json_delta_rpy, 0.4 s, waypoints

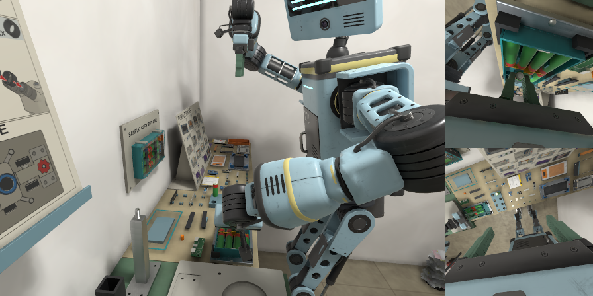R 365 21 446, 0 0 -100, 0 -100 0, 110. L 324 360 48, 3 -70 -72, 100 5 -1, 17. Base. Camera 299 942 458, 12 -94 -31, -99 -14 3

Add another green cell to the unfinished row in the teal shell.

{"right": {"position": {"x": -0.1, "y": -0.1, "z": 0.1}}, "left": {"position": {"x": 0.0, "y": 0.1, "z": 0.3}, "rotation": {"roll": 0.0, "pitch": -0.1, "yaw": 0.0}, "grip": 0.29}}
